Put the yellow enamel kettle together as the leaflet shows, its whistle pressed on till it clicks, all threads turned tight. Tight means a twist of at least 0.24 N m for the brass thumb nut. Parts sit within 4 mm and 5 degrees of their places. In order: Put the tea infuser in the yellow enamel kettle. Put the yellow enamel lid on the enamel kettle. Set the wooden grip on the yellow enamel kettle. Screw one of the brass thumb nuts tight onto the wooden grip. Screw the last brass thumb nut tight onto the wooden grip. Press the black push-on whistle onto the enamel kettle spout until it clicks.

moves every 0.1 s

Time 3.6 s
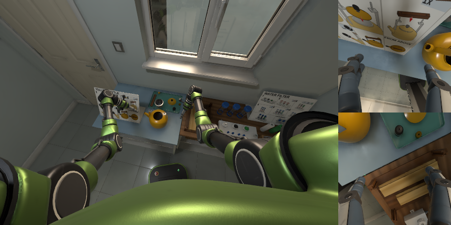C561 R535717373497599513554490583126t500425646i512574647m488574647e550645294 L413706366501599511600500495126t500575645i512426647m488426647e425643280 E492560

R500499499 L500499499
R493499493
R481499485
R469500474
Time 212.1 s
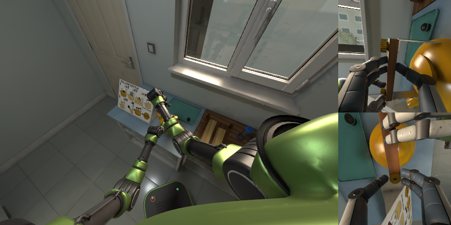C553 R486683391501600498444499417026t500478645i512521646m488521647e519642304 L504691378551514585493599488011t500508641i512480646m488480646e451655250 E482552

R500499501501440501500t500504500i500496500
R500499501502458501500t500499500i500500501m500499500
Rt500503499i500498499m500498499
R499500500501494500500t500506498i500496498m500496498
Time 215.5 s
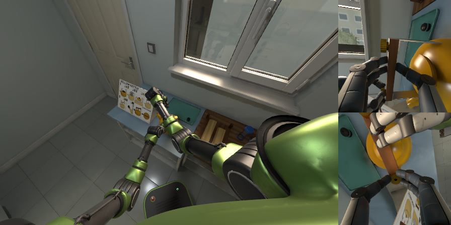C553 R486683391501600499426500432012t500485643i512511645m488517646e517640306 L503691378551514585493599488011t500508641i512480646m488480646e451655251 E482552

R499499501500507500500
R499499501500507500500
R499499501501507500500
R499499501501507500500t500524488m500474488
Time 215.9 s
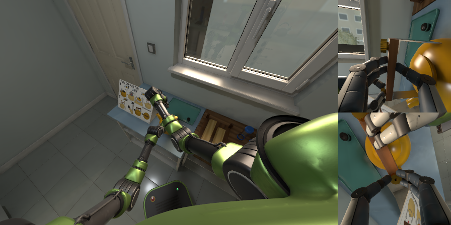C553 R487683391501600499421500438012t500485643i512511645m488517646e517639307 L503691378551514585493599488011t500508641i512480646m488480646e451655251 E482552

R499499501500508500500
R499499501500508500500
R499499501500507500500
R499499501500507500500
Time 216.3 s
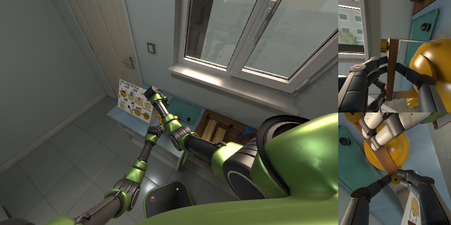C553 R487683391501600499417500445012t500485643i512511645m488517646e516638308 L503691378551514585493599488011t500508641i512480646m488480646e451655251 E482552

R499499501500507500500
R499499501501508500500
R499499501501508500500
R499499501501508500500
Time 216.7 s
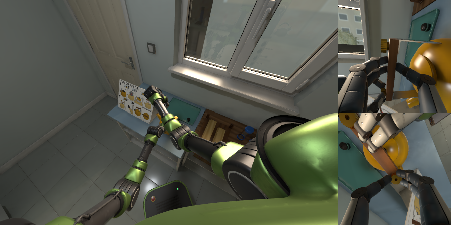C553 R487683391501600499413500451012t500485643i512511645m488517646e515637309 L503691378551514585493599488011t500508641i512480646m488480646e451655251 E482552

R499499501500507500500
R500500500500498500500
hold
Ri500487494m500473487
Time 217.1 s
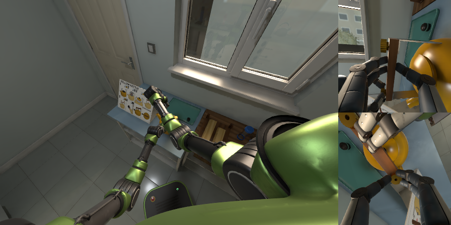C553 R487683391501600499413500451012t500485643i512511645m488517646e515637309 L503691378551514585493599488011t500508641i512480646m488480646e451655251 E482552

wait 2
Rt500519492i500491496m500479491
Rt500514495i500495498m500483493
Rt500511496i500497499m500485494
Rt500509497i500499500m500486495
Rt500508497i500501500m500488495
Rt500507498
Rt500506498i500501500m500489496
Rm500488495 L500509497
Rt500505498 L500506497
Rt500505499m500489496 L500503497
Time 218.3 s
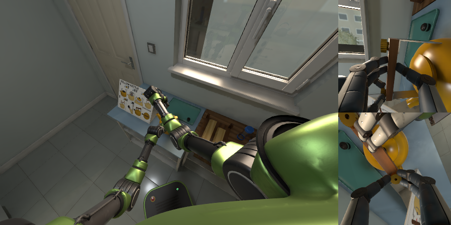C553 R487683391501600499413500451014t500484644i512513645m488517646e515637309 L503691378551514585493599488011t500508641i512480646m488480646e451655251 E482552

R500500498i500501500 L500503497498498501500
R499500496t500505499 L501503498498496501500
R498500494 L502504498498495501500
R498501492m500490496 L502504499498494501500
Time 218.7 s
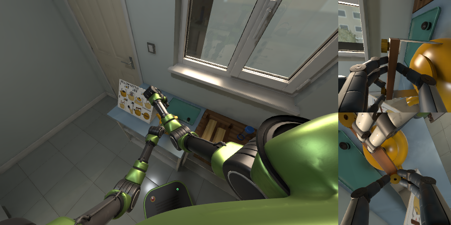C553 R486683390501600500413501451015t500483645i512514646m488516646e515637308 L503690377548515586493599487011t500509641i512481646m488480646e452655249 E482552

R497501491m500491497 L503504499499494501500
R497501491 L503504501499494501500
R498501492 L503504502498494501500
R498501492m500494497 L502504503498495501500
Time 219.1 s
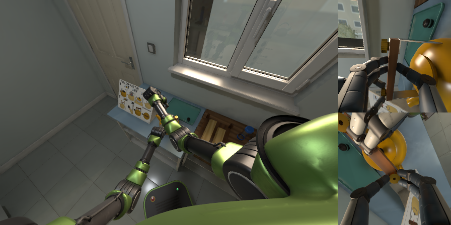C553 R485683388501600500413501451016t500481645i512514646m488514645e515638307 L504690377541515590494599486011t500509641i512481645m488481646e452655249 E482552

R498502491 L502504503498495501500
R498502491 L502504503499495500500
Rt500508497i500497499m500494498 L501504502499496500500
hold
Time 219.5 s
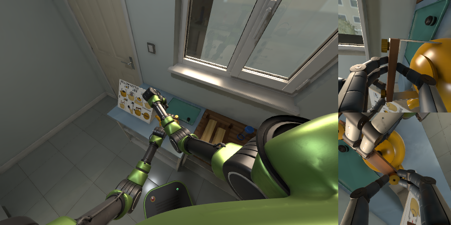C553 R485683386501600500413501451016t500480645i512513645m488515645e515639306 L504690378537514592495599487011t500509641i512481646m488481646e453655249 E482552

L501504501498499501500
hold
hold
R500500500500500500500t500509497m500495499 L500504501
Lt500483490i500521492m500521492
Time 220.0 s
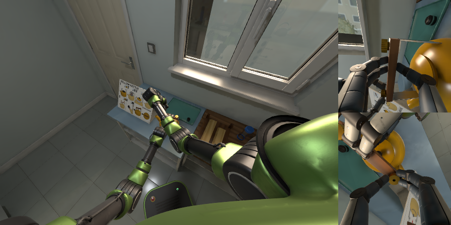C553 R485683386501600500413501451016t500480645i512512645m488514645e515639306 L504690378536515592495599486011t500509641i512481646m488481646e453655249 E482552

R500500499
hold
R500500500
hold
hold
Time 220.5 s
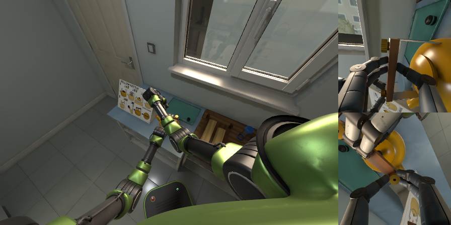C553 R485683387501600500413501452015t500481645i512512645m488515646e515639306 L504690378536515592495599486011t500509641i512481646m488481646e453655250 E482552

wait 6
R500500499t500505499m500497499
R499500497t500501500m500499500
R499500496499500500500t500499500i500501500m500501500
R499501496t500498500i500503500m500503500
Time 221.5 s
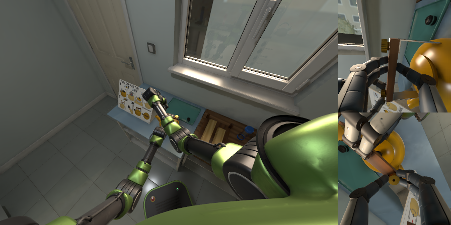C553 R485683386501600499413500451018t500479646i512512645m488516646e515639306 L504690378536515592495599486011t500509641i512481646m488481646e453655250 E482552

Rt500497499i500505500m500505500
Rt500496499i500509500m500507500
Rt500495500i500509502
Rm500504501
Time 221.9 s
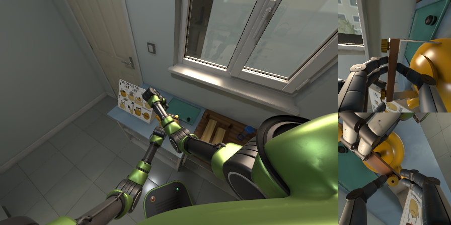C553 R485683386501600499413500451030t500474645i512521646m488522646e515639306 L504690378536515592495599486011t500509641i512481646m488481646e454655250 E482552

Rt500500501i500504502m500503501
Ri500502500
Ri500502500
Rt500501500
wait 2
R500499500 L500503501
Re500504501 Le501504503
Re499509501 Le501510502
